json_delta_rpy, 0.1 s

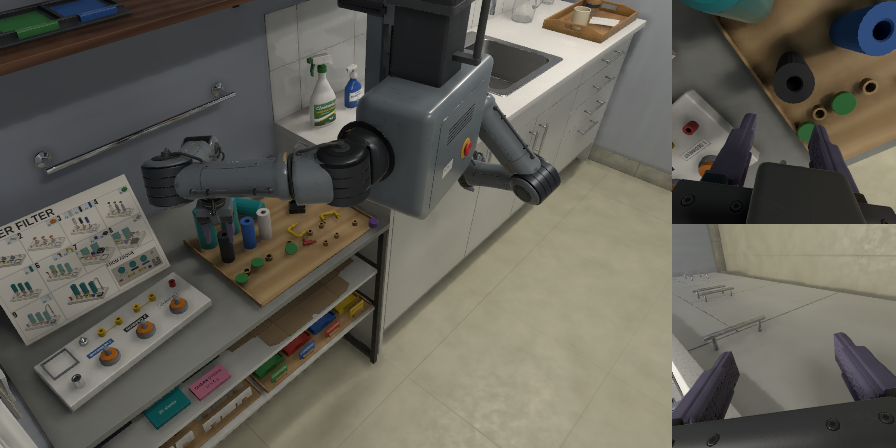R 19 -593 66, -4 -71 -70, -2 70 -71, 94. L 485 186 133, 0 1 -100, -81 -59 0, 54. Base. Camera -387 925 1118, 41 -64 -65, -84 -54 0

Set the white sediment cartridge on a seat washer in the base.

{"left": {"position": {"x": -0.4, "y": -24.0, "z": 1.5}, "rotation": {"roll": -0.3, "pitch": 0.1, "yaw": -1.8}}}
